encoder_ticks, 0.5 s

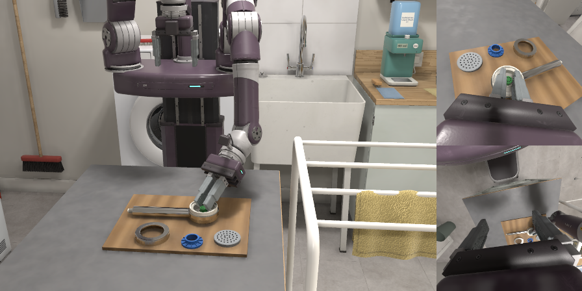R joints -46 11 -5 120 0 55 46, 284 39 336, 0 0 -100, 0 100 0, 94. L joints 9 39 65 61 133 46 14, 570 152 53, 73 -42 -54, -49 -87 1, 17. Torso joints 833. Base. Camera 1508 302 574, -92 -11 -37, -11 99 -1
1529,2168,1986,3414,2048,2672,2567,94,2153,2496,2787,2737,3557,2573,2202,17,833,0,0,2048

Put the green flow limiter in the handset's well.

1528,2167,1986,3415,2047,2672,2568,94,2153,2495,2786,2738,3557,2573,2203,32,833,0,0,2048
